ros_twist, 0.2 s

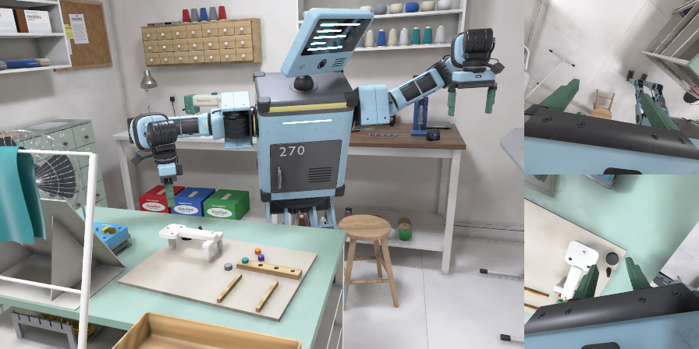R 365 -463 1024, 0 -1 -100, -98 -22 0, 49. L 315 485 1226, 0 0 -100, 0 -100 0, 110. Base. Camera 1521 -241 1460, -95 5 -31, 7 100 -5

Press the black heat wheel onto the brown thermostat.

right_twist: {linear: {x: -0.004, y: 0.120, z: -0.210}, angular: {x: -0.03, y: 0.03, z: 0.33}}
right_gripper: {position: 0.049}
left_twist: {linear: {x: 0.000, y: 0.000, z: 0.000}, angular: {x: 0.00, y: 0.00, z: 0.00}}
left_gripper: {position: 0.110}
cmd_vel: {linear: {x: 0.000, y: 0.000}, angular: {z: 0.00}}
